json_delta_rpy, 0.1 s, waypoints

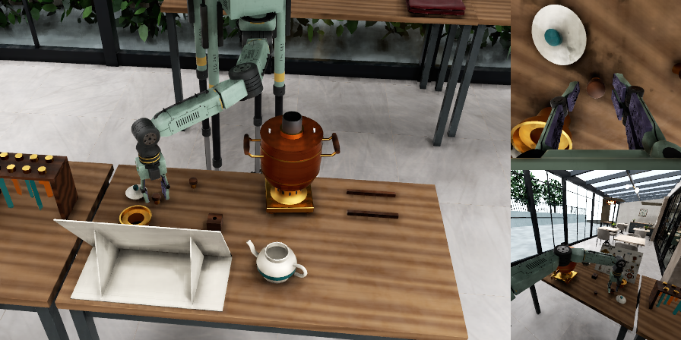R 651 -494 37, 0 0 -100, -9 100 0, 50. Base. Camera 2011 -619 1243, -73 25 -64, 32 95 0

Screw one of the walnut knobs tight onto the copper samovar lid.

{"arm": {"position": {"x": 0.6, "y": 0.2, "z": 0.6}, "rotation": {"roll": -0.4, "pitch": -0.2, "yaw": -0.4}, "grip": 0.14}, "base": {"forward": 0.0, "left": 0.3, "turn_left": 0.0}}
